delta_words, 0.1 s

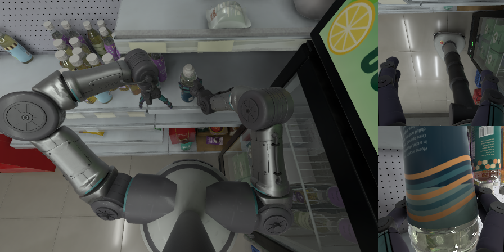R -2 535 420, -46 35 82, -87 0 -49, 57, tips 0 -34 96, 8 34 97, -8 34 97. L -109 463 268, 0 100 0, 100 0 -8, 83, tips 0 50 96, 8 -49 97, -8 -49 97. Camera 684, 0 92 39, 100 0 0

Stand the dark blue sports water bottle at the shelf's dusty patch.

R right 41 up 2 away 14 cw 4 close 15t500532492i500473495m500474496 L right 0
